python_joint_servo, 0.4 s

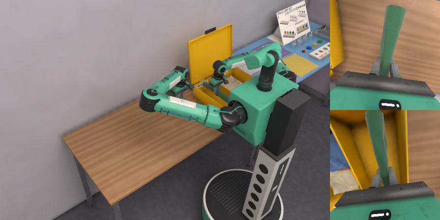R joints 80 39 -88 117 81 -90 78, 493 -132 114, 0 0 -100, 1 100 0, 21. L joints 111 47 -110 118 100 -79 68, 503 196 209, 0 -1 -100, 1 100 -1, 26. Torso joints 626. Base. Camera -668 1202 1519, 59 -45 -67, -61 -79 -1
right.servo_j([1.394, 0.689, -1.534, 2.040, 1.406, -1.564, 1.358])
right.gripper.move(0.021)
left.servo_j([1.939, 0.812, -1.921, 2.060, 1.752, -1.379, 1.181])
left.gripper.move(0.026)
torso.move(0.626)
base.move(0.000, 0.000, 0.000)

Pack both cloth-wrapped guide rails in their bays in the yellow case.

right.servo_j([1.369, 0.682, -1.584, 2.024, 1.357, -1.523, 1.350])
right.gripper.move(0.011)
left.servo_j([1.942, 0.812, -1.919, 2.062, 1.754, -1.381, 1.182])
left.gripper.move(0.016)
